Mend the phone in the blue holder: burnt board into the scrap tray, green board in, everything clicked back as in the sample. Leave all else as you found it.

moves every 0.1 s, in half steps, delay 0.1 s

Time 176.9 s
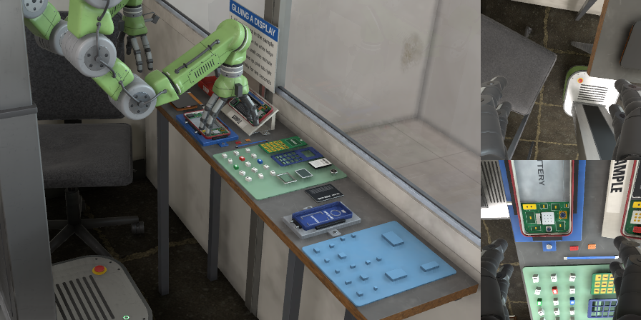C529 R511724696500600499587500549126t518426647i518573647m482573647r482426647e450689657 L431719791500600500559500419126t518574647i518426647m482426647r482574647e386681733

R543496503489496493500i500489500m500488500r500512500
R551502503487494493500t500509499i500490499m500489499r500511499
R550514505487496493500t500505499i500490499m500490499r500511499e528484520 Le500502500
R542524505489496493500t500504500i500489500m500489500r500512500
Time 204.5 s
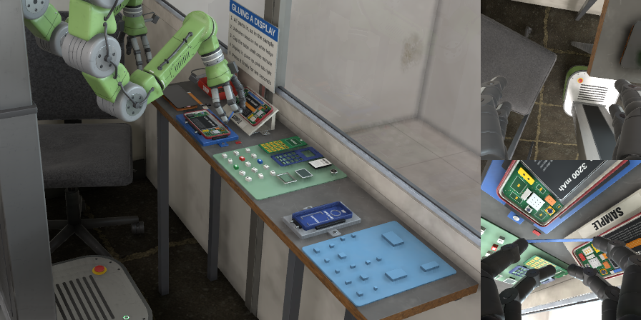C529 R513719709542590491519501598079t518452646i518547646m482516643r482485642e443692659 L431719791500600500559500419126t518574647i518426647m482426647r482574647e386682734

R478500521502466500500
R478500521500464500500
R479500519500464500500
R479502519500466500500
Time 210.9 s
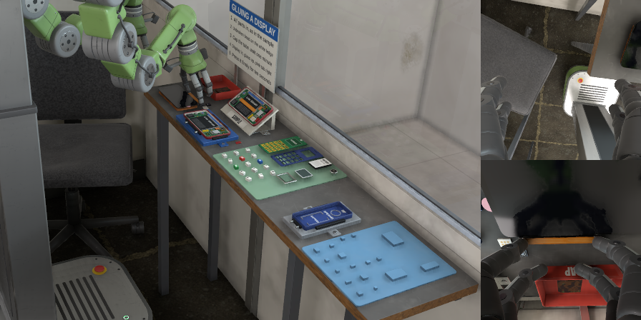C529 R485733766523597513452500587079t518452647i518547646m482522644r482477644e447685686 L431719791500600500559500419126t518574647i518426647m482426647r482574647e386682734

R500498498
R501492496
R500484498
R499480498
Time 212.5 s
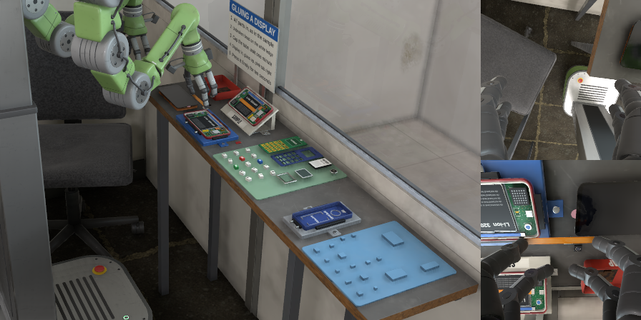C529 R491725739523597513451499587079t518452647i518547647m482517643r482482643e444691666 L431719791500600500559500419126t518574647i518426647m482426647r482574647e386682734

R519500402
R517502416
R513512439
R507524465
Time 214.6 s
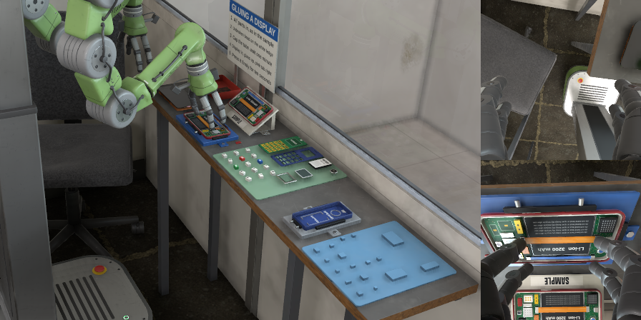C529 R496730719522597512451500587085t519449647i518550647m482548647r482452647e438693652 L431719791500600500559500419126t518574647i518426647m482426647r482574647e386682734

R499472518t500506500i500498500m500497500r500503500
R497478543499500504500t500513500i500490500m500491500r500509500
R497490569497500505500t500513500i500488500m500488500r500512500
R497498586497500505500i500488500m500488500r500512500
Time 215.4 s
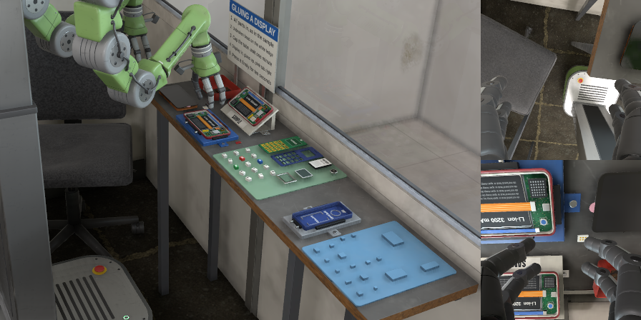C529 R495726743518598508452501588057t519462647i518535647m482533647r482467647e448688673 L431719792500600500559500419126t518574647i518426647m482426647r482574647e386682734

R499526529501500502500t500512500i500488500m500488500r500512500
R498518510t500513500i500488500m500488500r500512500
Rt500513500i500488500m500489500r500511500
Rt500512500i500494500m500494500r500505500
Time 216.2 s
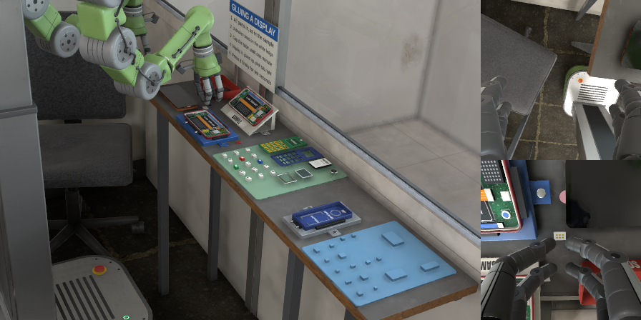C529 R494731751515598508452500588008t519488646i518512646m482511646r482489646e450686679 L431719791500600500559500419126t518574647i518426647m482426647r482574647e386682734

R500514498r500499501
R500510498
R500508498
R499506498
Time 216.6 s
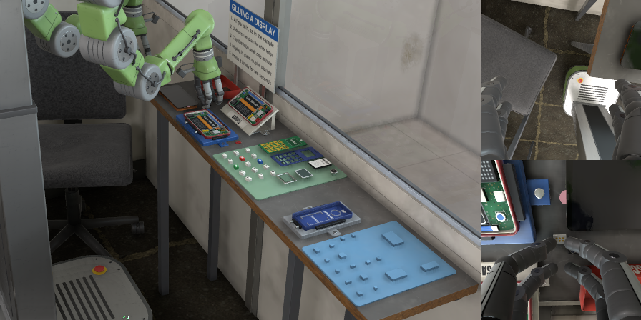C529 R495733751515598508452500588009t519488647i518512647m482512647r482488647e450687679 L431719791500600500559500419126t518574647i518426647m482426647r482574647e386682734

hold
hold
Rt500504500i500497500m500497500r500503500
Rt500506500i500495500m500495500r500506500
Ri500494500m500494500
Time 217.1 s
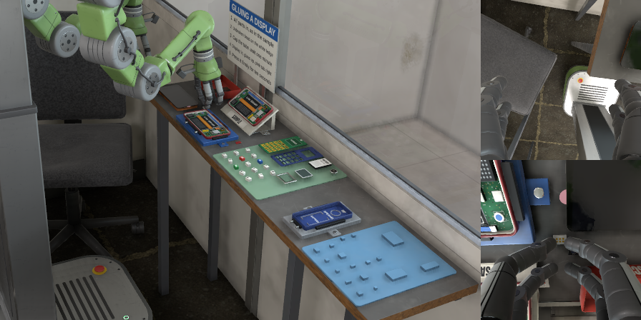C529 R495734751515598508452500588008t519488647i518512647m482512647r482489647e450687679 L431719791500600500559500419126t518574647i518426647m482426647r482574647e386682734

Rt500505500i500494500m500494500r500506500
Rt500504498i500495498m500496498r500505498
Rt500510495i500487493m500488493r500513493
Rt500516491i500479488m500480488r500520488
Rt500517491i500476487m500479488r500521488
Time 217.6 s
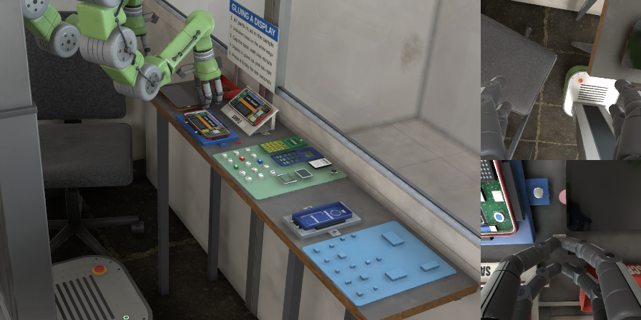C529 R495734751515598509452500588001t518492647i518509647m482506646r482495646e450687679 L431719791500600500559500419126t518574647i518426647m482426647r482574647e386682734

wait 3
R499498498
R499492498
R499486498
R499482498
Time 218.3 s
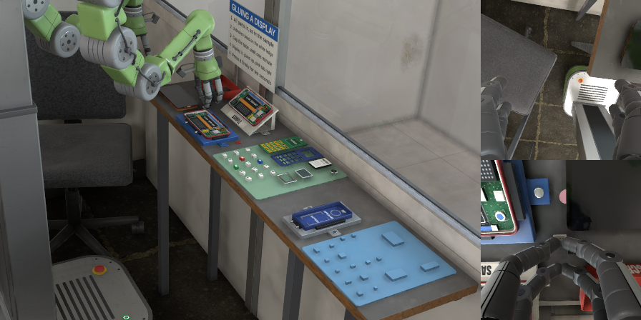C529 R495733751515598508452500588001t518492647i518509647m482506646r482495646e450687679 L431719791500600500559500419126t518574647i518426647m482426647r482574647e386682734

R499486498
R499494498
hold
hold
R501484490
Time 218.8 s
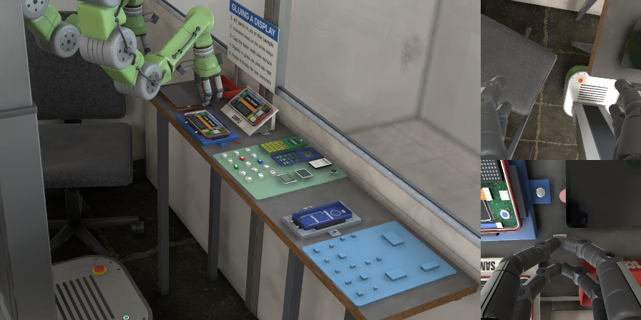C529 R494731751515598508452500588001t518492647i518509647m482506646r482495646e450686679 L431719791500600500559500419126t518574647i518426647m482426647r482574647e386682734

R502472478
R503472457
R504480437
R506490421
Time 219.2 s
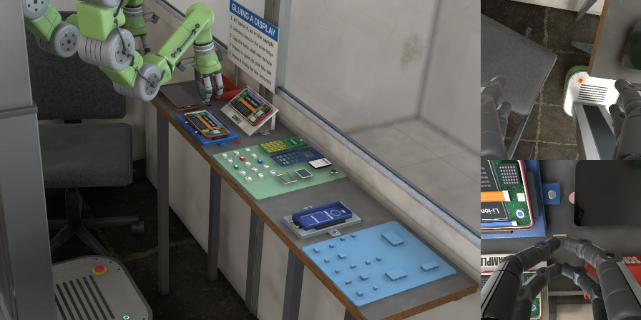C529 R495727747515598509452500588001t518492647i518509647m482506646r482495646e450687676 L431719792500600500559500419126t518574647i518426647m482426647r482574647e386682734

R508496411498498500500
R510500405
R510500404
R508500405
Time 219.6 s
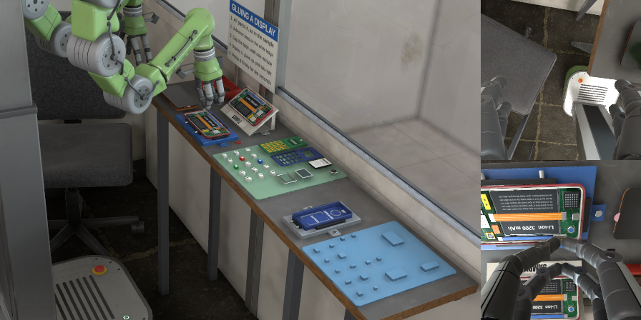C529 R497725729515598509451500587001t518492647i518509647m482506646r482495646e446690664 L431719791500600500559500419126t518574647i518426647m482426647r482574647e386682734

R507500409
R506502419
R507504432
R504514453
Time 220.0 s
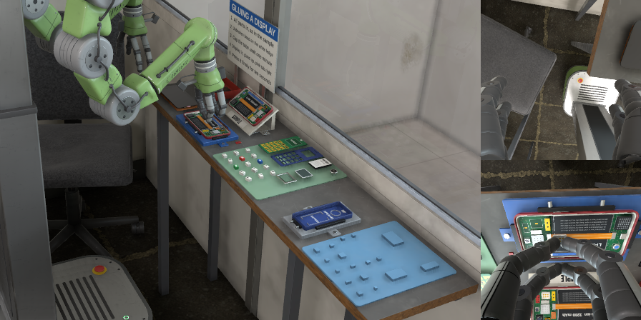C529 R498725709515598509451500587001t518492647i518509647m482506646r482495646e439692652 L431719791500600500559500419126t518574647i518426647m482426647r482574647e386682734

R501522473
R501518488
R499510496
R498508500
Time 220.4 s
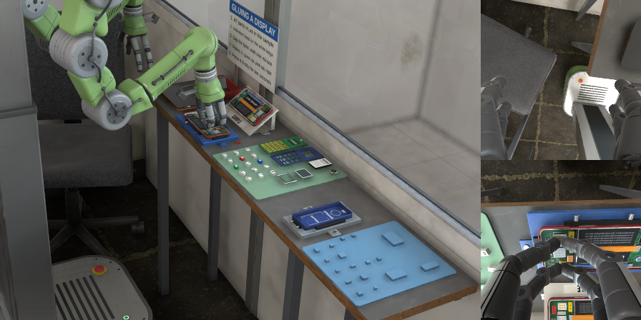C529 R499729703515598508451500587001t518492647i518509647m482506646r482495646e436693648 L431719791500600500559500419126t518574647i518426647m482426647r482574647e386682734

R498508500
R499508498
R499510498
R497512497
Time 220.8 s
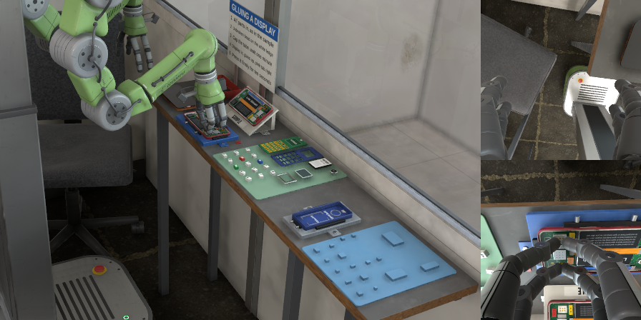C529 R499730703515598508451500587001t518492647i518509647m482506646r482495646e436693648 L431719791500600500559500419126t518574647i518426647m482426647r482574647e386682734

R497516495
hold
hold
R499508496
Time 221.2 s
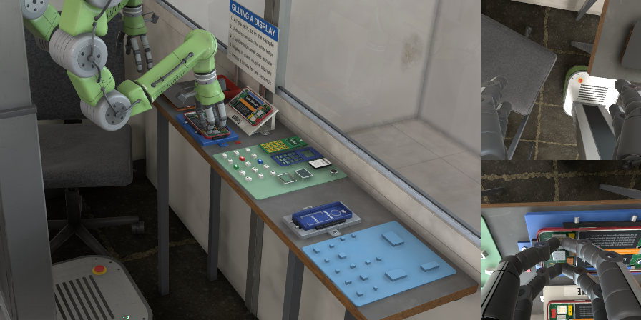C529 R499730703515598509451500587001t518492647i518509647m482506646r482495646e436693648 L430719791500600500559500419126t518574647i518426647m482426647r482574647e386682734

R500502498i500477488r500520489
R500500498t500512493i500483491m500486492r500514492
R500496498t500503498i500494497m500497498r500502498
R503486497500506498500t500497500i500502500m500505501r500494501
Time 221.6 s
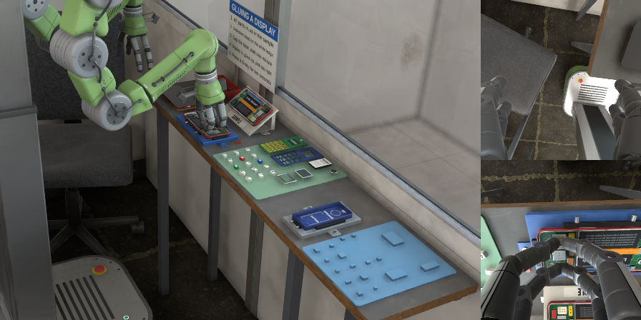C529 R499730703515599508451500587001t519492647i518509647m482506645r482495646e436693648 L431719791500600500559500419126t518574647i518426647m482426647r482574647e386682734

R505476495501514496500t500497500
R508480492499524496500t500496500i500503500m500504501r500495501
R512492493499532496500t500498500
R514498493499536496500
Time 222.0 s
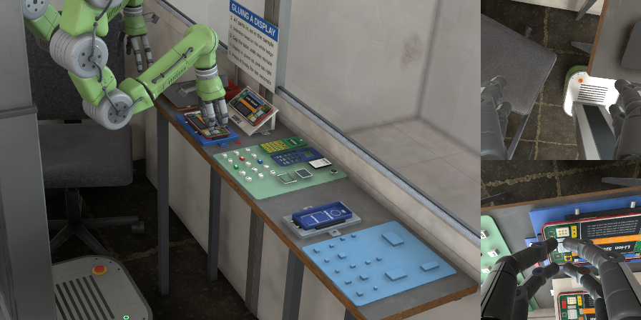C529 R501727702518598506464501593006t519489646i518511646m482510646r482489647e437692649 L431719791500600500559500419126t518574647i518426647m482426647r482574647e386682734

R515498491499536496500m500501500
R515500491499536496500
R515500491499536496500
R515498491499536496500
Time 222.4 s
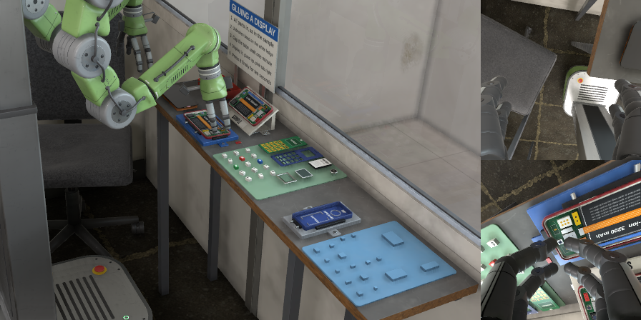C529 R505727700522598499494503600007t519488646i518511646m482511647r482488647e439693651 L431719791500600500559500419126t518574647i518426647m482426647r482574647e386682734

R515498491497536495500
R515498491497536495500
R515500491499536496500
R515500491499534496500
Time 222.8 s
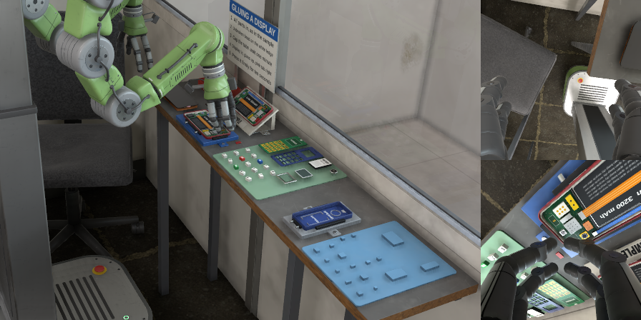C529 R509727698524597491521504598007t519488646i518512646m482511647r482488647e441692654 L431719791500600500559500419126t518574647i518426647m482426647r482574647e386682734

R515500491499536496500
R515498491500536494500
R514498493500536494500
R514498493499536496500
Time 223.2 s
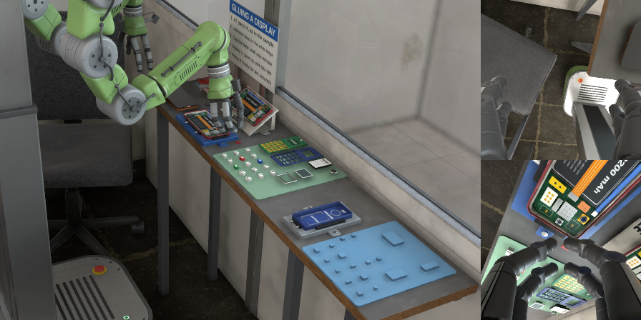C529 R512727696524596485544503590007t519488646i518512646m482511647r482488647e443692656 L431719791500600500559500419126t518574647i518426647m482426647r482574647e386682734

R517498492499534496500
R517500492499534496500
R515500491499536496500
R515502491499536496500
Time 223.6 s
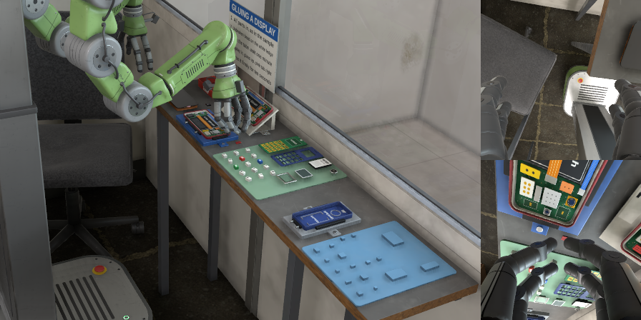C529 R515727695522595478566502575007t519488646i518512646m482511647r482488647e447691659 L431719791500600500559500419126t518574647i518426647m482426647r482574647e386682734

R515506491499536496500
R515510491499534496500
R512514493499528496500
R507510496499516498500
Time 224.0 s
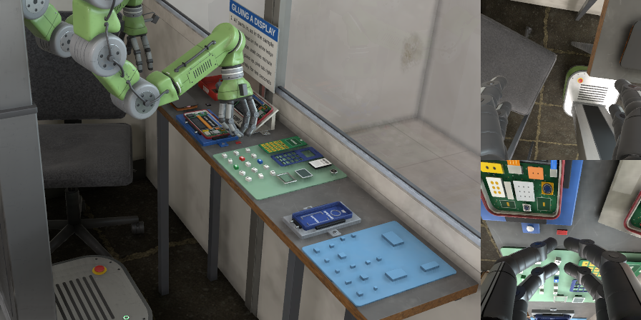C529 R519728693518594472583501555007t519488646i518512646m482511647r482488647e451691662 L431719791500600500559500419126t518574647i518426647m482426647r482574647e386682734

hold
R499500498
hold
hold
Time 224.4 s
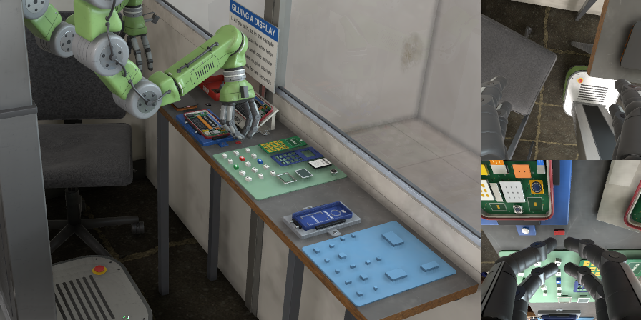C529 R519730693518594470586500552007t519488646i518512646m482511647r482488647e452691663 L431719791500600500559500419126t518574647i518426647m482426647r482574647e386682734

R496508499502502500500
R497516497
R499514498
R500510500
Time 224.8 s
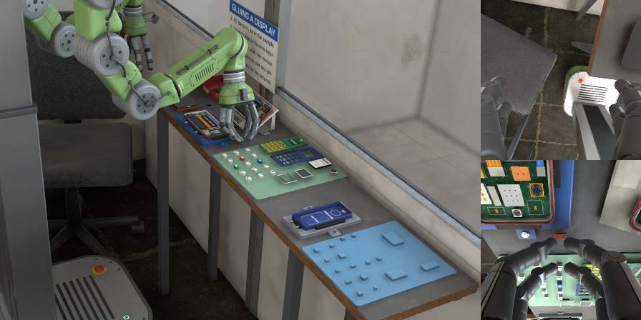C529 R519732693517594471586500551007t519488646i518512646m482511647r482488647e452691662 L431719791500600500559500419126t518574647i518426647m482426647r482574647e386682734

R498506500
R499506498
hold
hold
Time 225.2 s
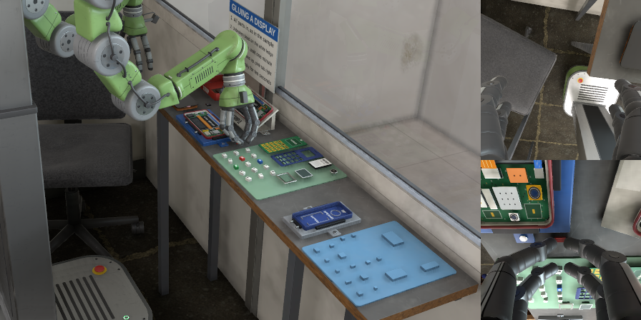C529 R519733693517594471586500551007t518488646i518511646m482511647r482488647e452692662 L431719791500600500559500419126t518574647i518426647m482426647r482574647e386682734

hold
Rt500502500i500498500m500497500r500503500
Rt500505500i500496500m500495500r500505500
Rr500505500
Rt500505500i500496500m500495500r500506500
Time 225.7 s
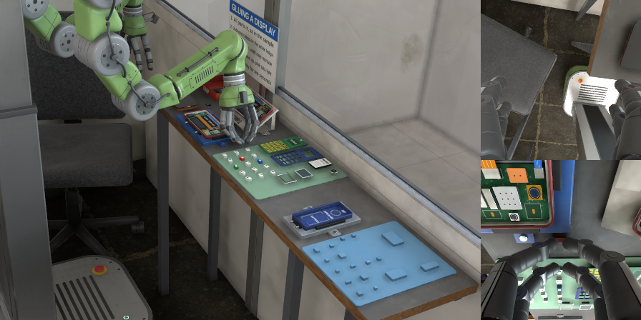C529 R519733693517594471586500551003t518491647i518509646m482508647r482491647e452692662 L431719791500600500559500419126t518574647i518426647m482426647r482574647e386682734

Rt500504500i500496500
Rt500502499i500497499m500496498r500504498
Rt500508495i500488494m500488493r500513493
Rt500514492i500481489m500480488r500520488
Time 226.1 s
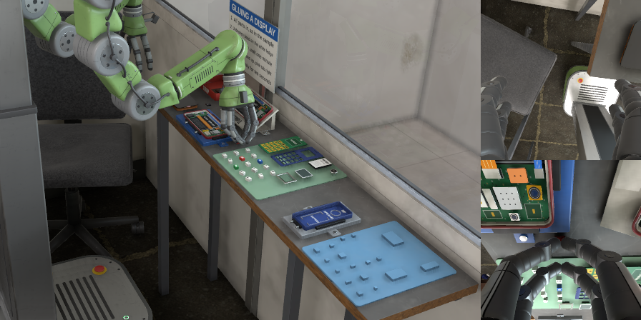C529 R519733693517594471586500551000t518492647i518508646m482506646r482494647e452692662 L431719791500600500559500419126t518574647i518426647m482426647r482574647e386682734

Rt500516492i500478488m500478488r500522487
Rt500516492
hold
R499496498
R499490498
R498484500t500514493i500481490m500482490r500518490
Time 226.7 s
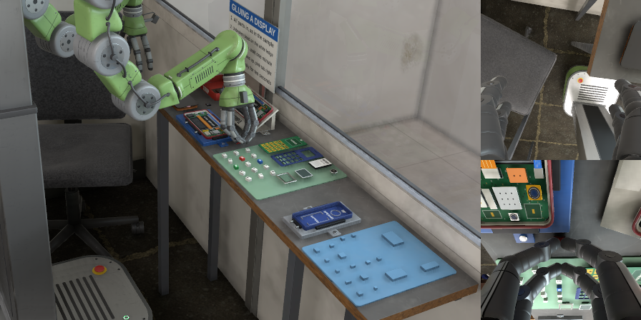C529 R519733693517594471586500551000t518492646i518508646m482505646r482495646e452692662 L431719791500600500559500419126t518574647i518426647m482426647r482574647e386682734

R498482500t500509496i500488494m500488495r500512494
Rt500507497i500490496m500491496r500509496
R499496498
hold
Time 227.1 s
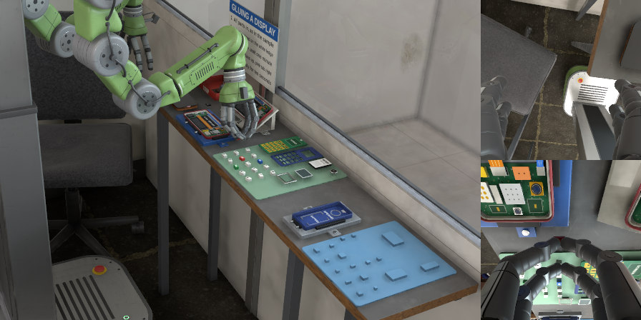C529 R519730693517594471586500551000t518492646i518508646m482506646r482495646e452691662 L431719791500600500559500419126t518574647i518426647m482426647r482574647e386682734

hold
R490486499
R477474500500502500500
R458476504
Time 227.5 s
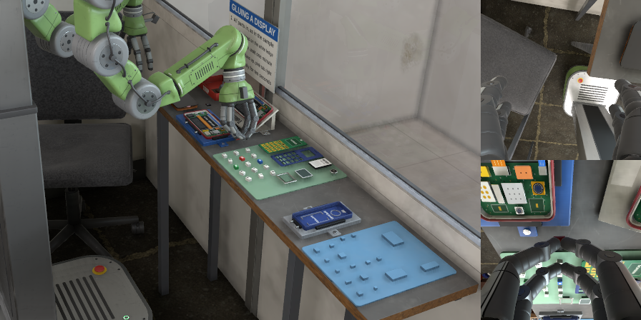C529 R519729693517594471586500551000t518492646i518508647m482506646r482494646e452691662 L431719791500600500559500419126t518574647i518426647m482426647r482574647e386682734

R441486506500502500500t500509496i500488494m500488494r500512494
R435494504t500511495i500486493m500486493r500515493
R439500503500502500500t500512494i500483491m500484491r500517491
R454508503t500514493i500481490m500482490r500519490
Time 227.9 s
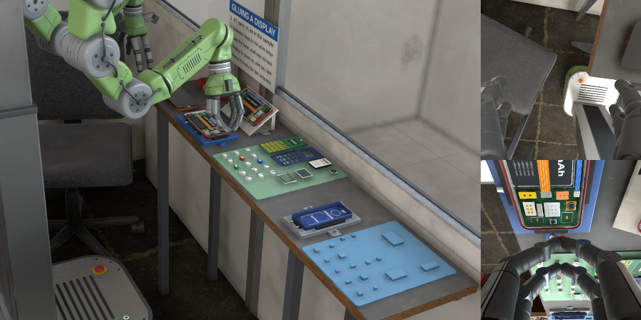C529 R507726694517594471587499550000t518493646i518508647m482506646r482495646e446690659 L431719791500600500559500419126t518574647i518426647m482426647r482574647e386682734

R473516501t500512494i500483491m500484492r500517491
R487516501t500510495i500486493m500486494r500514493
R496510499t500507497i500490495m500491496r500510495
R498506500
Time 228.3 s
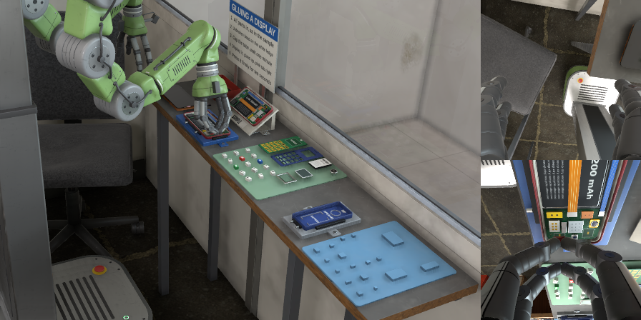C529 R501728695517594470587500549000t518493646i518508647m482505646r482495646e442690656 L431719791500600500559500419126t518574647i518426647m482426647r482574647e386682734

R499508498
R499508498
R497510497t500508496i500489495m500489495r500511495
R497512497t500510496i500487494m500487494r500514494
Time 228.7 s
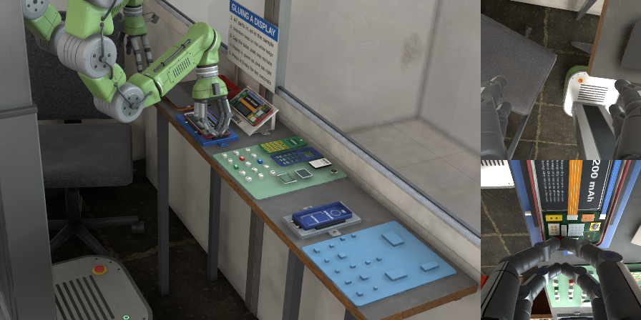C529 R501729695517594471587499549000t518493646i518508646m482506646r482494646e442691656 L430719791500600500559500419126t518574647i518426647m482426647r482574647e386682734

R497512497t500511495i500484492m500485492r500516492
R497514497t500513494i500482491m500483491r500518490
Rt500514493i500480490m500480490r500520489
Rt501516492i500478488m500479488r500522487
Rr500522488
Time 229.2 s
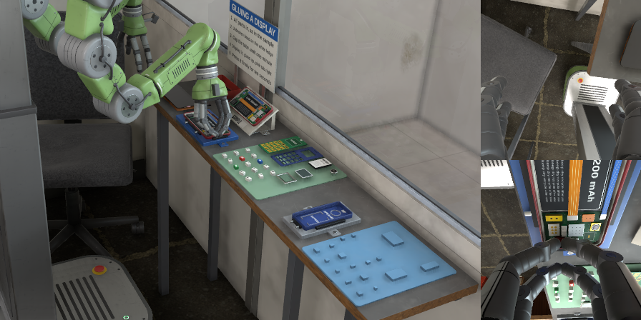C529 R501730695518594471587499549000t518493646i518508646m482505646r482495646e442692656 L430719791500600500559500419126t518574647i518426647m482426647r482574647e386682734

R497512497
R496506499
R498500500r500521488
R498498500t500511495i500484492m500485492r500515492
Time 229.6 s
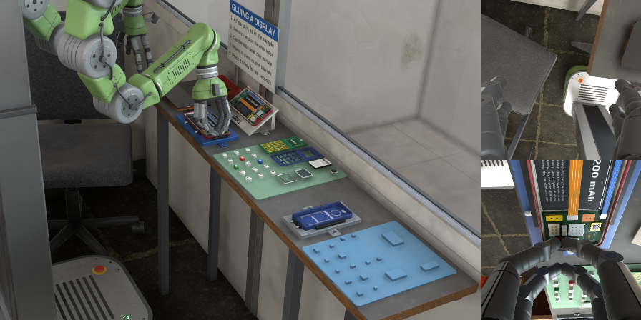C529 R501730695517594471587499549000t518493646i518508646m482505646r482495646e442691656 L431719791500600500559500419126t518574647i518426647m482426647r482574647e386682734

R498494501t500502498i500495497m500497498r500503497
R496480507t500497500i500503500m500505500r500495500
R495468519504500501500i500503501m500505501r500495501
R493474544507500504500t500496501r500496501
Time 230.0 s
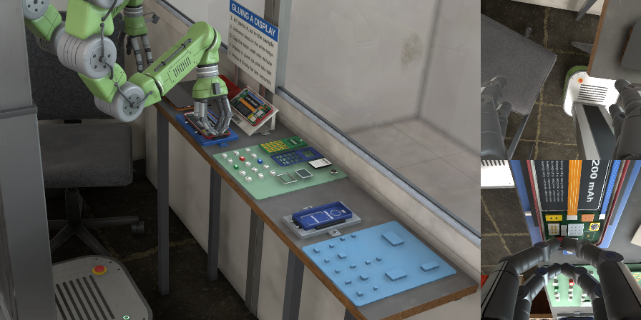C529 R500727696517594471587500549001t518491646i518508645m482508645r482492646e443688657 L431719791500600500559500419126t518574647i518426647m482426647r482574647e386682734

R493490568511502507500t500498501i500502501e522476535
R492498589515502508500e528480544
R491498599516500508500e527482548
R490498603518500509500e528484553
